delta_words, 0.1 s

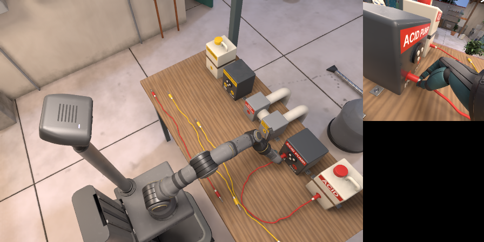R 363 1191 454, 46 86 24, 47 0 -88, 0, tips 10 32 105, 13 47 106, 6 38 53. Base. Camera 2106, -8 86 50, 100 10 0

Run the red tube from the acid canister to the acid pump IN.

R right 7 down 1 away 7 ccw 1t505524490i505474488m500500500
